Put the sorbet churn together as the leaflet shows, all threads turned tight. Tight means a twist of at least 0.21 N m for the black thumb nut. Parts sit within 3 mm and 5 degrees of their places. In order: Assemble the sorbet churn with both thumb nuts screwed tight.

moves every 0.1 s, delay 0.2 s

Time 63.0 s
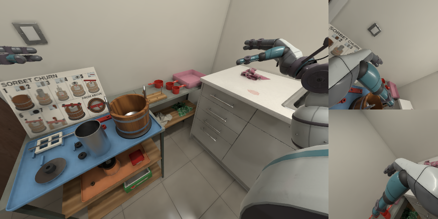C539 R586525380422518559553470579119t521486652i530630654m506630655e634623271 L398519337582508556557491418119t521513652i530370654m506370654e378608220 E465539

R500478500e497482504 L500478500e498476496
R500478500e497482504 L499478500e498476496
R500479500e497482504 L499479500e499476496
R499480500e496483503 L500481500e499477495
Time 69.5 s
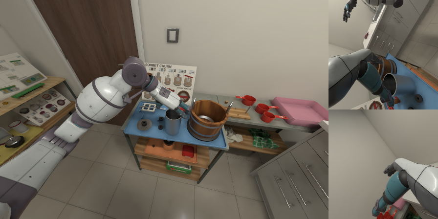C542 R668528283486518597594470519119t521486652i530630654m506630655e624628177 L509591349518590540409500541119t521514652i530370654m506370654e390601309 E510543

L506528515
L505529514
L504526511
L504521508
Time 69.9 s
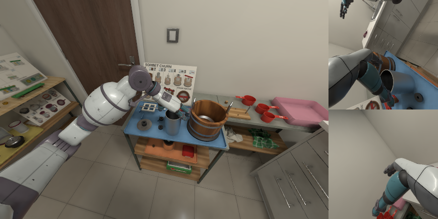C542 R668528283486518597594470519119t521486652i530630654m506630655e624628177 L511601354518590539409500541119t521514652i530370654m506370654e391605307 E510543

L503515506
L502507503
L501502501
hold
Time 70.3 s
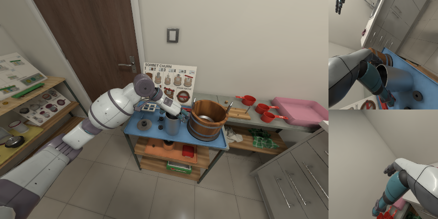C542 R668528283486518597594470519119t521486652i530630654m506630655e624628177 L513610358518590539409500541119t521514652i530370654m506370654e392609305 E510543

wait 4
Lt500497501i500503501m500503500
Lt500494501i500507501m500507500
Lt500491501i500510501m500510500
Lt500490500i500510500m500511500
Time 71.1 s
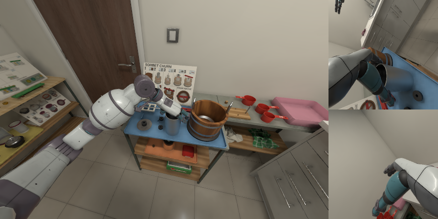C542 R668528283486518597594470519119t521486652i530630654m506630655e624628177 L513611359518590539409500541119t522512652i530372654m506372654e392609305 E510543

Lt500490500i500509500m500511500
Lt500489500i500509500m500511500
Lt500496500i500501500m500501500
Lt500489501i500505501m500501500
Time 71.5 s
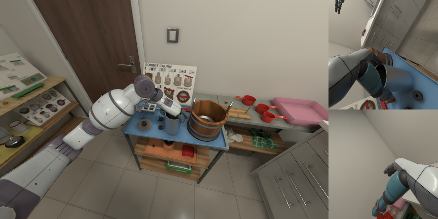C542 R668528283486518597594470519119t521486652i530630654m506630655e624628177 L513611359518590539409500541093t522499653i530386655m506386654e392609305 E510543

Lt500479501i500511501m500504500
Lt501474500i500517501m500508500
L500500500
Lt501474499i499518500m500510499
hold
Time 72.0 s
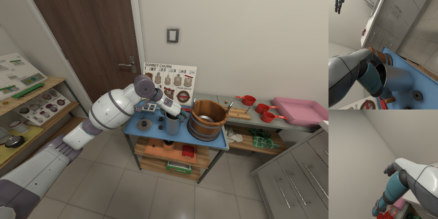C542 R668528283486518597594470519119t521486652i530630654m506630655e624628177 L513611359518590539409500541088t521496654i530387655m506387655e392609305 E510543

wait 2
L500490500
L500479500
L501468500
L500463499
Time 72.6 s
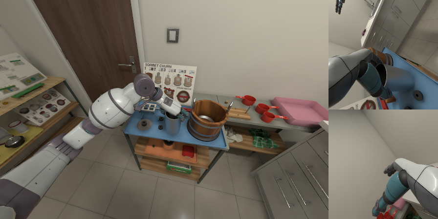C542 R668528283486518597594470519119t521486652i530630654m506630655e624628177 L513608359518590539409500541088t522496654i530387655m506388654e392608305 E510543

L500462499
L500463500
L501463500
L502463498
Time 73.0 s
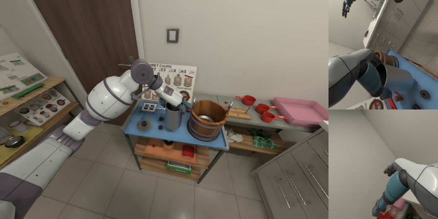C542 R668528283486518597594470519119t521486652i530630654m506630655e624628177 L513593358518590540409500541088t522496654i530387655m506388654e394602311 E510543

L507462493
L514463487
L524470478
L533477471
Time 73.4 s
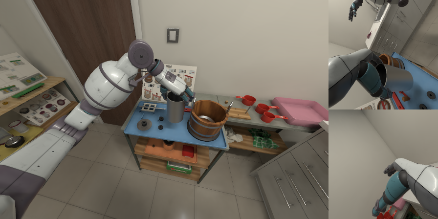C542 R668528283486518597594470519119t521486652i530630654m506630655e624628177 L515577356518590540409500541088t522496654i530387655m506388654e399595318 E510543

L538482466
L540485465e539495515
L543486471e544494515
L545487481
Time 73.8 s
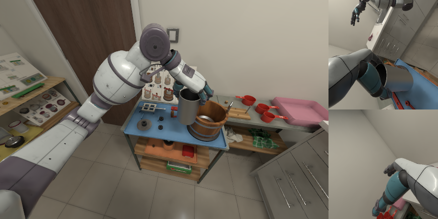C542 R668528283486518597594470519119t521486652i530630654m506630655e624628177 L529568344517590540409500541088t522496654i530387655m506388654e411589326 E510543

L545490503
L541493524
L534496539500500499500
L528499546
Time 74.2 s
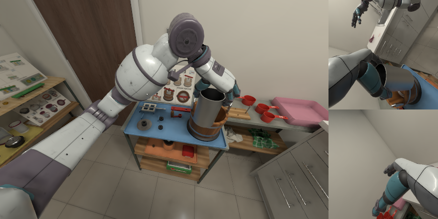C542 R668528283486518597594470519119t521486652i530630654m506630655e624628177 L549563340517590539409499541088t522496654i530387655m506388654e430585333 E510543

L525503546
L522508542
L513521526
L503535510
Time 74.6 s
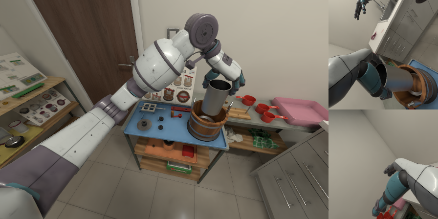C542 R668528283486518597594470519119t521486652i530630654m506630655e624628177 L561564359517591538409500541088t522496654i530387655m506388654e441581336 E510543

L498541502
L497540500
L499539500
L500539500
